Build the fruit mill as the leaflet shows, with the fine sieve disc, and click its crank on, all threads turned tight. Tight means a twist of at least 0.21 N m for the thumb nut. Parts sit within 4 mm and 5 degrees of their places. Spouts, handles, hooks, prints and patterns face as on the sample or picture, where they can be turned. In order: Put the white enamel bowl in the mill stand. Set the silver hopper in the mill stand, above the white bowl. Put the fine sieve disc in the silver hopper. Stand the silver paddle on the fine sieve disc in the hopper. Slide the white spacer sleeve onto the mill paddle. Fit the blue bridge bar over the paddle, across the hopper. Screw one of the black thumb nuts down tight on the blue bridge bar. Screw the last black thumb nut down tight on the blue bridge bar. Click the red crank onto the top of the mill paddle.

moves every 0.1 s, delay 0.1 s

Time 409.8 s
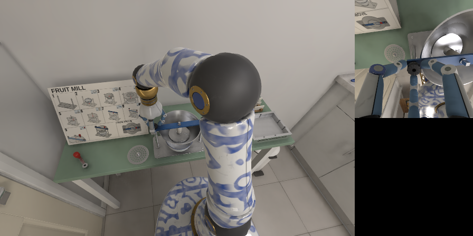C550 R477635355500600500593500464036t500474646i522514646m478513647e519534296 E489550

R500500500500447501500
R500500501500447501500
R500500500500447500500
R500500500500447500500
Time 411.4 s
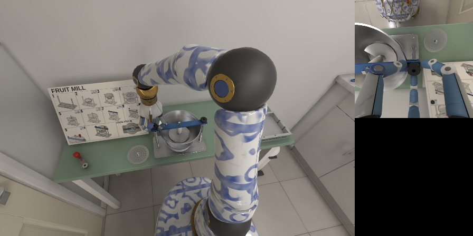C550 R477635355500600499405500530036t500474646i522513646m478513647e526536302 E489550

R500499500500447500500
R501500500500447500500
R501500500500447501500
R500500500500447501500e511503508
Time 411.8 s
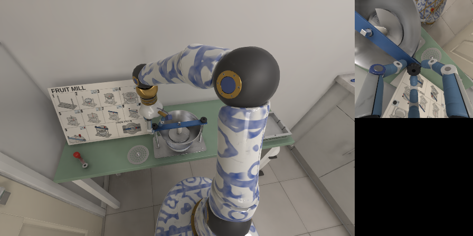C550 R477635355501600499412500452036t500474646i522513646m478513647e529536305 E489550

R500500500500447501500
R501500501500447500500
R500500500500447500500t500502500i499499500m503498500
R500500500500447501500t500505500i497498500m505497500
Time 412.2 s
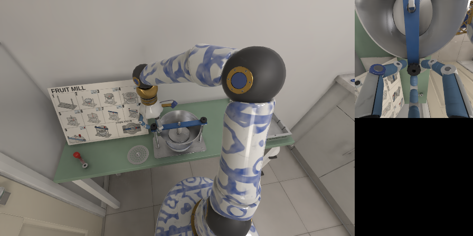C550 R477635355501600500473500404036t500474646i522513646m478513647e533538308 E489550

R501499500500451501500
R501500500500469500500t500505500i497498500m505497500
R500500500500493500500t500500501i497498500m501500499
R500500500500521500500t500499500i497498500
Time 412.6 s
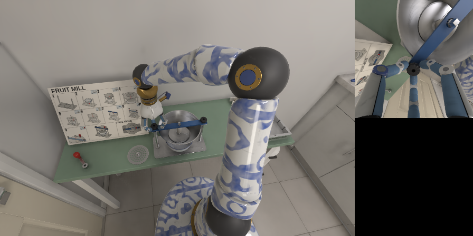C550 R477635355501600500530500405028t500478647i519511646m481510648e537540312 E489550

R500500500500542500500i497498500
R500500500500551500500i499499500
R500500500500553499500t500511496i490494495m512493495
R500500500500554499500t500519492i479489488m522487488
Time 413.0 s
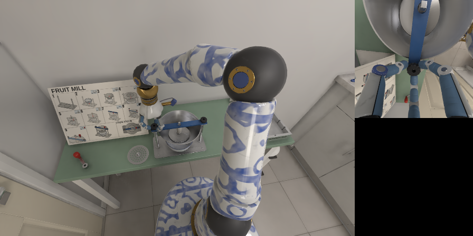C550 R477635355500600499469500405028t500478647i518509647m481512647e534538309 E489550

R499500500500554499500t500524488i472485481m529482481
R499499500500553500500i472487481m527481481
R499499500500553500500m526480481
R500499500500553499500i471489482
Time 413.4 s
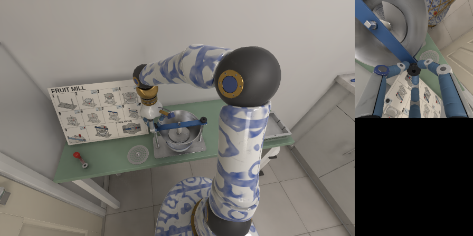C550 R477635355500600499410500457023t500481646i518506646m484513646e530537305 E489550

R500499500500553499500i471490482
R500499500500553499500
R500499501500553499500i471490482m524479481
R500499501500553499500
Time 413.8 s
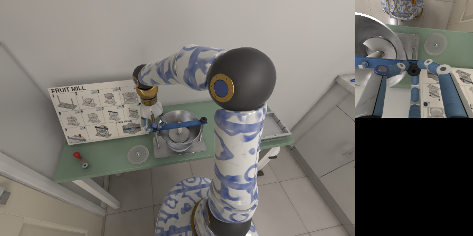C550 R477635355500600499406501534023t500481646i517507646m484513646e526536302 E489550

R500499500500553500500
R500499500501553500500
R501499500500554499500
R501499500500554499500i471491482m525478481
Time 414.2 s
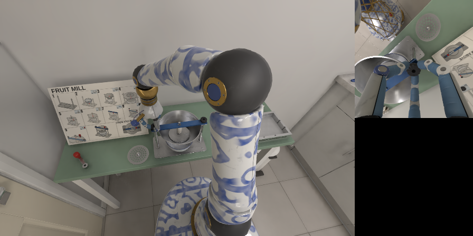C550 R477635355500600500459500591023t500481646i517507645m484513646e524535300 E489550

R501500500500553499500
R501500500500553500500
R501499500500553500500
R501499499500553499500
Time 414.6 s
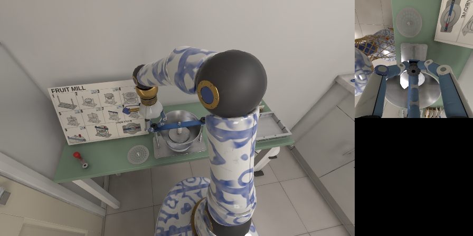C550 R477635355500600500538500593023t500481646i516508645m483512646e522535299 E489550

R501500499500553499500
R501500498500553499500e499500498
R501500498500553499500
R501500498500554499500
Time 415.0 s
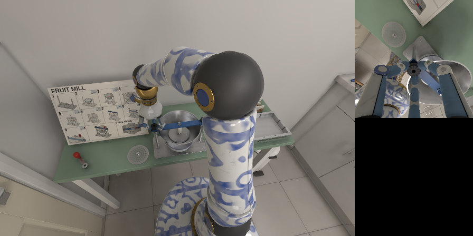C550 R477635355500600500593500537023t500481646i516508645m483512646e520535297 E489550

R500500498500554500500
R500500498500553500500i471491483m525478481
R500500498500549499500t500517492i478493488m521485487
R499500498499532499500t500506498i492498497m507494497
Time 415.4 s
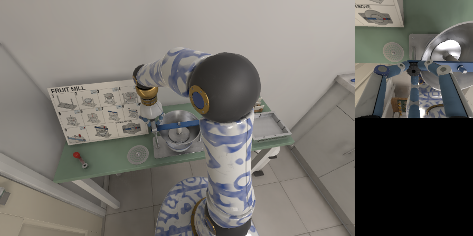C550 R477635356500600500591500460023t500481646i516508645m483512646e518535296 E489550

R499500498499513500500t500499500i501500500m499500500
Rt500499500m499500500
Rt500498500i500501500m498500500
Rt500498499i500501499
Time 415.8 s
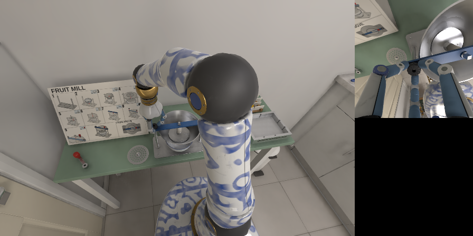C550 R477635356500600500581500442028t500479647i519508646m482514647e518535296 E489550

Rt500497499i501502499m497501499
R500500499i501502499m498501500
R500500499500496500500
R500500499500478500500i500502500
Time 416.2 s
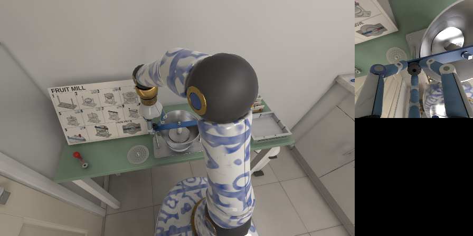C550 R477635355500600500582500443033t500476646i521510645m479514646e518535296 E489550

R501500500500458500500
R501500500500449501500
R500499500500447501500t500499501
R500499500500446501500i501501501m499499500
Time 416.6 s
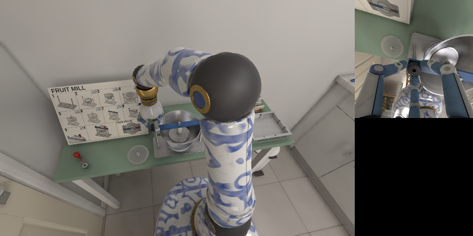C550 R477635355500600500600500501034t500476646i521511645m479515647e519535297 E489550

R500500500500447501500
R500500500500447501500m499499500
R500500500500447500500
R501500500500447500500i500501500
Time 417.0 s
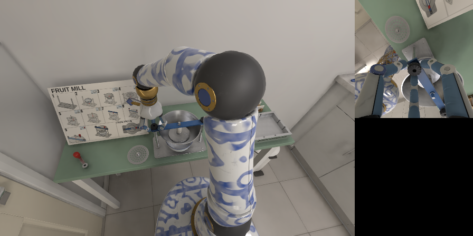C550 R477635355500600500569500573035t500475647i522512646m478513647e520535298 E489550

R501500501500447501500t500499500
R500499500499447501500e507501506
R500499500500447500500
R500500501500447501500
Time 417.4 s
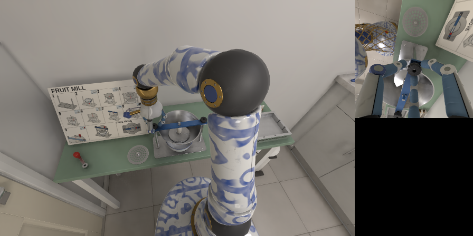C550 R477635355500600500496500600036t500474647i522513646m478513647e523535299 E489550

R500500500500447501500
R501500500500447500500
R500500500500447500500
R500500500499446501500
